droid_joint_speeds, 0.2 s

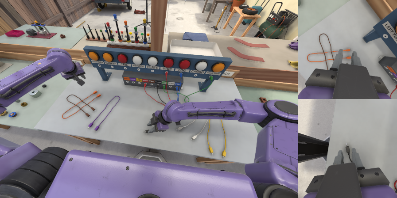R joints 86 39 76 130 -78 -59 -3, 299 22 64, -14 48 -87, 96 28 0, 29. L joints 142 84 41 111 -84 -94 95, 516 485 192, 39 32 -87, 64 -77 0, 30. Torso joints 741. Base. Head 7 56. Camera 121 9 624, 55 7 -83, 12 -99 0

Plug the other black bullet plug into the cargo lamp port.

[-0.24, -0.12, -0.11, -0.18, -0.24, 0.16, -0.22, 0.69, 0.00, 0.00, 0.00, 0.00, 0.00, 0.00, 0.00, 0.68, 0.000, 0.000, 0.000, 0.00, 0.00, 0.00]
